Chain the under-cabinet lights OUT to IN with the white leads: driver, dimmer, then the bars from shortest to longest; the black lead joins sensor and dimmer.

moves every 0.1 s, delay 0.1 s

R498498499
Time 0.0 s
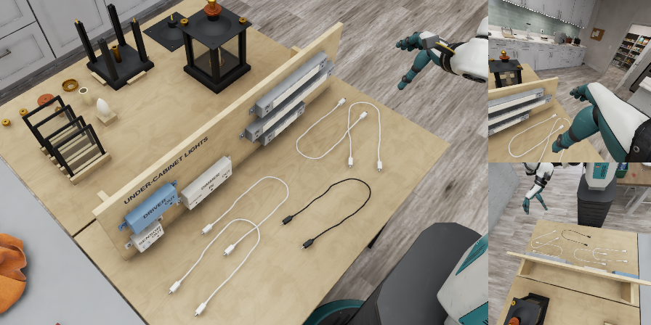C556 R596665437461588526513477597096t515488623i521606624m504606625r487607622l472604602e686654406

Rm500498500
Ri498500500m500481499r500489501l500498501
Ri496500500m500456485r500458494l502476507
Ri495500500m502445462r502437467l506446496
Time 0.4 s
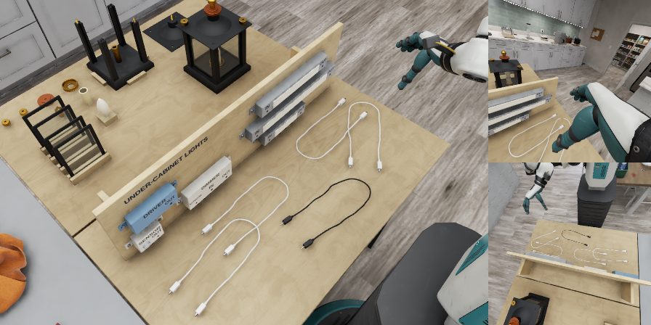C556 R596665437461588526513477597092t515488623i519606624m504584623r487590622l472598605e686654406

Rm502459456r503449447l507439468
Ri498500500m502482469r502477457l505461455
Rl501489465
Rm500499494r500500496l500500486
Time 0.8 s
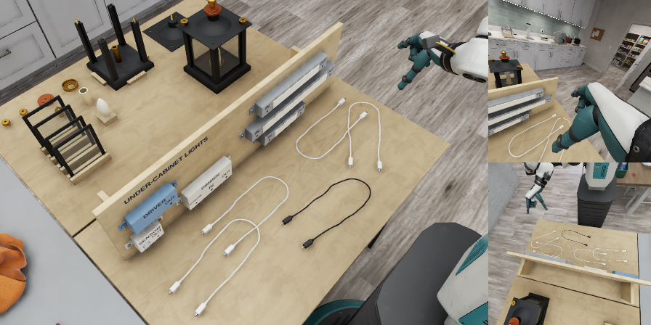C556 R596665437461588526513477597071t515488623i516605624m506543579r490539571l479538566e686654406

Rt500501500i500499500m500500495r500501495l500501493
R497499498t500512501i500489501
R495500497t500514501i500488501
R495500497t500515501i500485501
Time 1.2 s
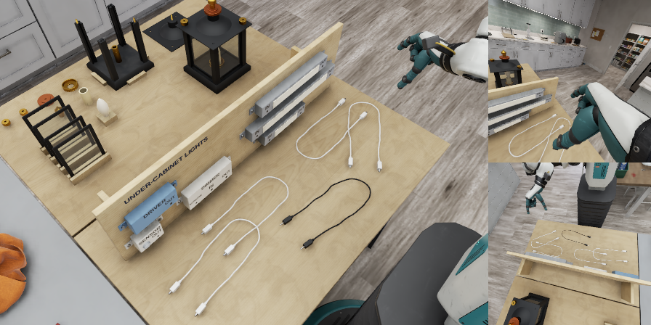C556 R596665436461588526513477597057t515498624i516595625m506543574r490540566l478539559e685655407

Rt500513500i500486500
Rt500513500i500487500
Rt500513500i500488500
Rt500512500i500488500
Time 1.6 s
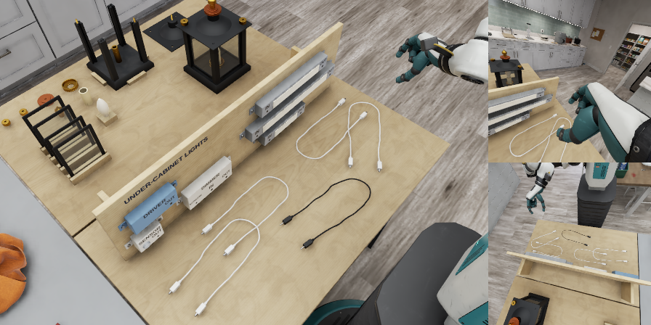C556 R595665436461588526513477597033t515514624i516579625m506543574r490540566l478539559e685656407

Rt500510500i500488500
R497498499t500509500i500495500
R496497498t500504500i500495500
R496497498t500503500i499497500
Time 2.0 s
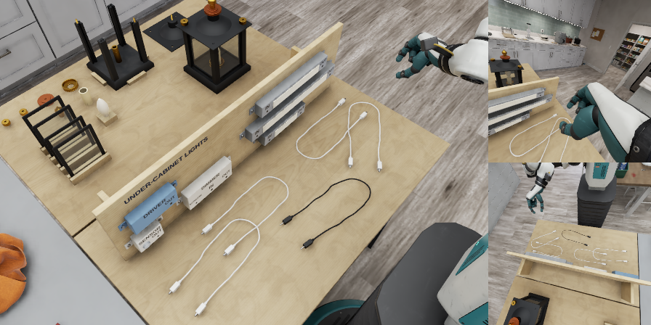C556 R595665436461589526513477597017t515525625i516569625m506543574r490540566l478539559e684658407

hold
Rt501514497i501487497m500500498r500500498l501501499
Rt500503499i500496499m500500501r500500499l501500500
Rt500499500i500502500r500500501
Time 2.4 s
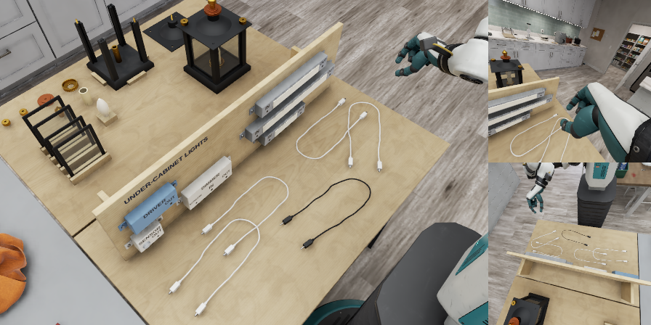C556 R595665436461588526513477597004t516533623i516560624m506543573r490540565l479539559e683658408

Rr500500501l500500501 B499503504
B496510514
B492520526
B488529537
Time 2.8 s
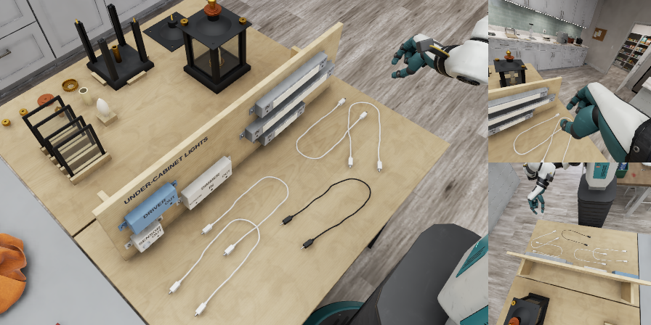C556 R589666432460589524509478597012t515527624i516566625m506543575r490540566l479539560e676659406

B484537547
B481542555
B480546561
B478550566
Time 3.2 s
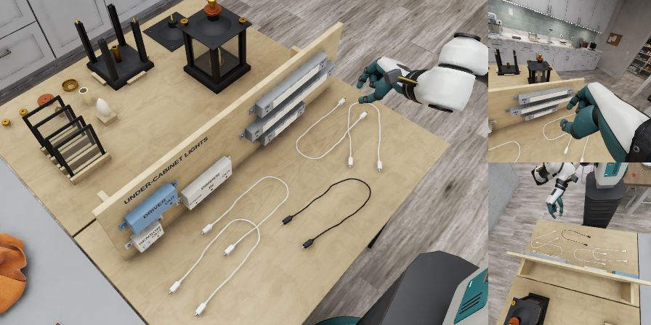C556 R561665406457588517493477597012t515527624i516566625m506543575r490540566l479539560e653659397

B477550566
B478549565
B479546561
B481541555
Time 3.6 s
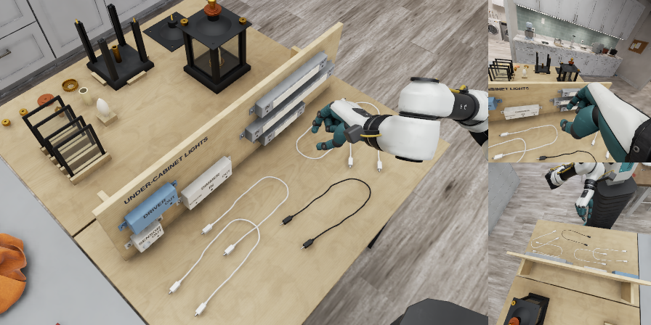C556 R535665372454589509474477594012t515527624i516566625m506543575r490540566l479539560e628658380

B484535547
B489527536
B493519525
B496510513
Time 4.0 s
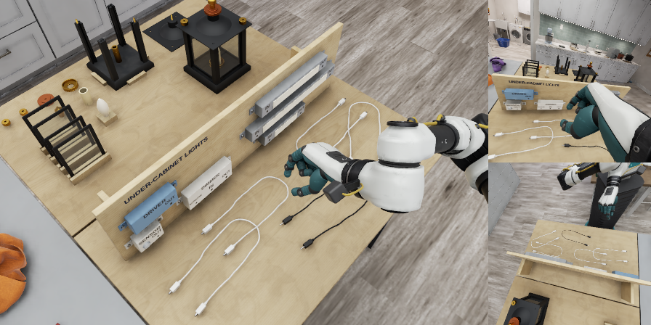C556 R524665349454588504464477590012t515527624i516566625m506543575r490540566l479539560e615657369

hold
hold
hold
hold
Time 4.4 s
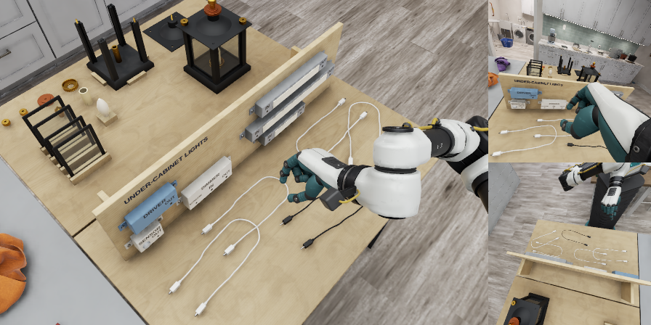C556 R523665350454589503463478590012t515527624i516566625m506543575r490540566l479539560e614658368

hold
hold
hold
R498500497498499500500
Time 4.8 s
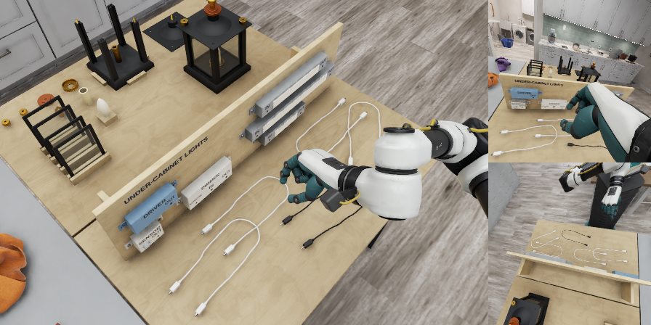C556 R523665348453588503463477590012t515527624i516566625m506543575r490540566l479539560e614659368

R497502494496499500500
R495503490494498501500
R493504486492497502500
R493505483489496502500
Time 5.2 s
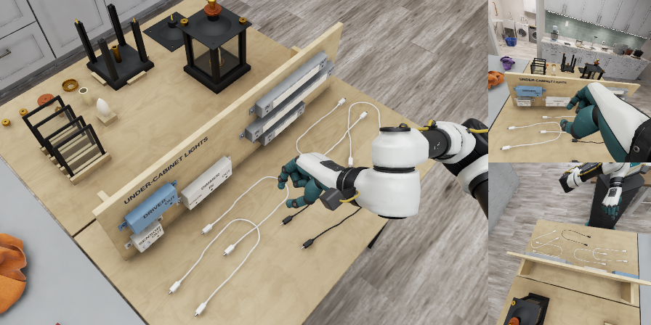C556 R522667345452588494460484591012t515527624i516566625m506543575r490540566l479539560e613660368

R492505479487496502500
R492505477485495502500
R491504474482495502500
R491503472479495502500
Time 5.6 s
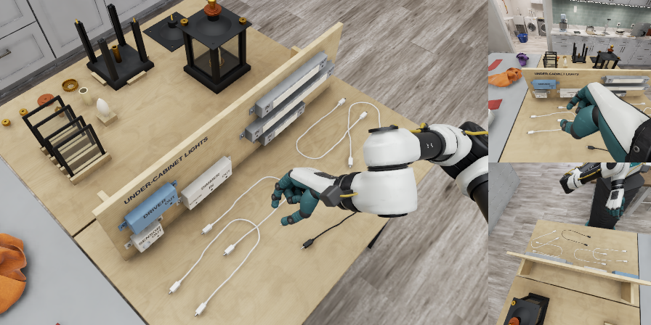C556 R519670335451582472455503589012t515527624i516566625m506543575r490540566l479539560e613662367

R491501469477495503500
R491499467475496503500
R492495465472497503500
R492491466469498503500
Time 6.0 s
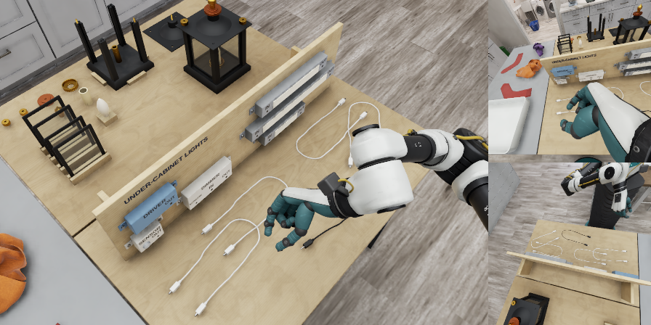C556 R515669321450564442449533580012t515527624i516566625m506543575r490540566l479539560e611667366

R492487468466498502500
R492482471463499501500
R491477475461501501500
R490472480459502500500
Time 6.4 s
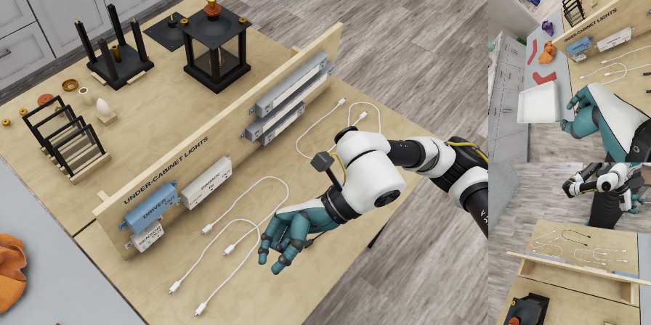C556 R512661308449524417447567552012t515527624i516566625m506543575r490540566l479539560e611671365

R489469487456503499500
R488466496454505498500
R486465507452507496500
R485466517451507495500
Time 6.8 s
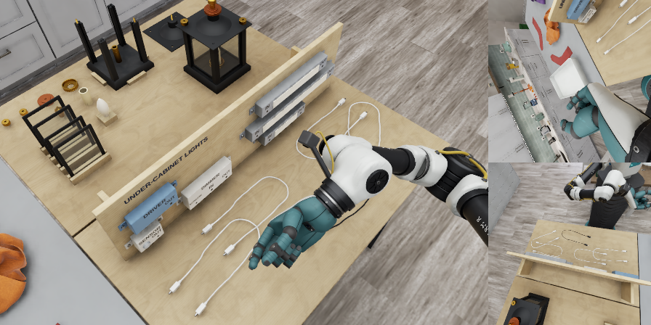C556 R507645307443471423452588502012t515527624i516566625m506543575r490540566l479539560e611677362

R484468526450507493500
R484470533450505492500
R485472538449504492500
R486476543448503491500
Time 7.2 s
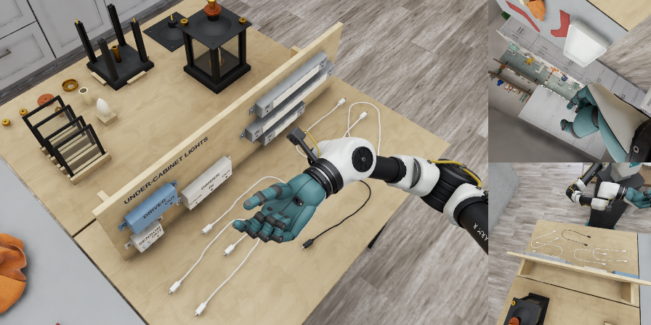C556 R501631323432435465460572444012t515527624i516566625m506543575r490540566l479539560e610684359

R486483548448501491500
R485491552448500491500
R485500554448499491500
R484509555447499490500
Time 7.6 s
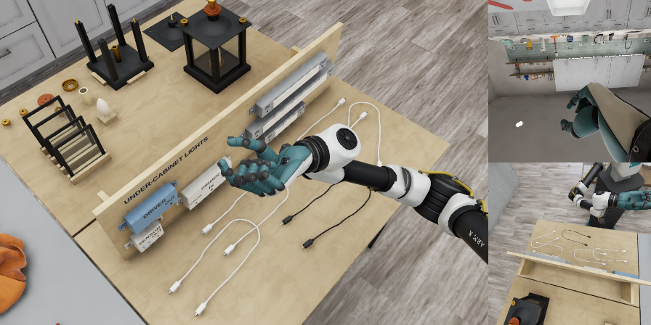C556 R495628347422439516467518407012t515527624i516566625m506543575r490540566l479539560e608690355

R484519555446498490500
R484527553446497490500
R484536548447496491500
R484543543447496492500
